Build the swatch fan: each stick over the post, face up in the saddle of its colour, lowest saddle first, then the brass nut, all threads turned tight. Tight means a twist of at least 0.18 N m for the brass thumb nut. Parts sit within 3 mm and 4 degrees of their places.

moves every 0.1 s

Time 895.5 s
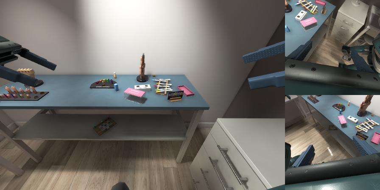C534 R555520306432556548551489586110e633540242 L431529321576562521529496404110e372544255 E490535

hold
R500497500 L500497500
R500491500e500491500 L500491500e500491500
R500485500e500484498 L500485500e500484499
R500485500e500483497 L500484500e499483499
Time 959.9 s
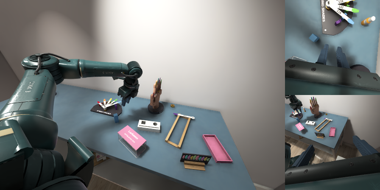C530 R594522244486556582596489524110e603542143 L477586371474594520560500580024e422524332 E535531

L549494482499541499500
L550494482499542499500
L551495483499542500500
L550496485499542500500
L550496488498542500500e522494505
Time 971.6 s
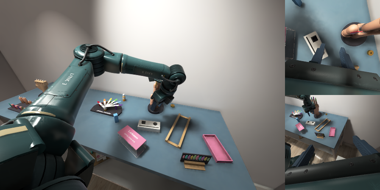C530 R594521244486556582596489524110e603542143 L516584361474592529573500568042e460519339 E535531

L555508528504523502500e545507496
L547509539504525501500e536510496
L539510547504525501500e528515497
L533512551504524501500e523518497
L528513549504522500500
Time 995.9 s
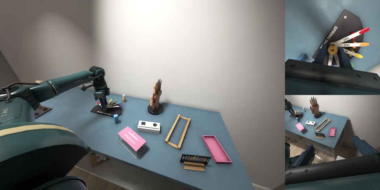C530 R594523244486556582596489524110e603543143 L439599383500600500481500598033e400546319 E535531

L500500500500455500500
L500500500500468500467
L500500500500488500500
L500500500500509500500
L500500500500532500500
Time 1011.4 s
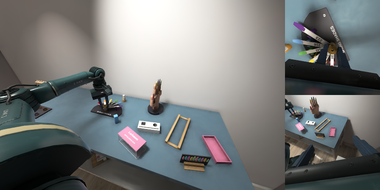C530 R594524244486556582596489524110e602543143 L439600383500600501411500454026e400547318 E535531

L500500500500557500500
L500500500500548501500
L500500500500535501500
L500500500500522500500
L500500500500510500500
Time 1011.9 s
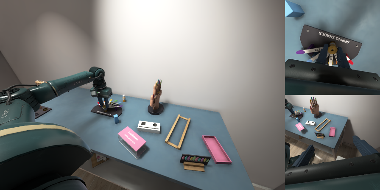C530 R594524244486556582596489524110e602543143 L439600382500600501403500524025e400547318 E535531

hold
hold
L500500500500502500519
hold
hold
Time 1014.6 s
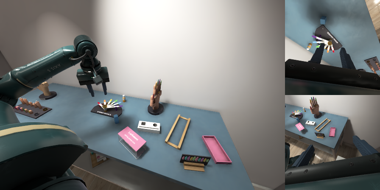C530 R594524244486556582596489524110e602543142 L448562358491596525406500467044e393539310 E535531

hold
hold
hold
hold
hold
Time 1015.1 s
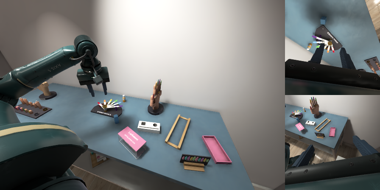C530 R594524244486556582596489524110e602543142 L448562358491596525406500467044e393539310 E535531

hold
hold
hold
hold
hold
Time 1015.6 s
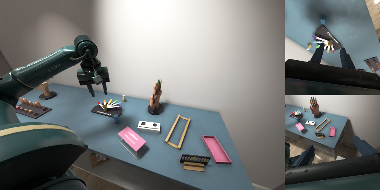C530 R594524244486556582596489524110e602543142 L448562358491596525406500467044e393539310 E535531

done
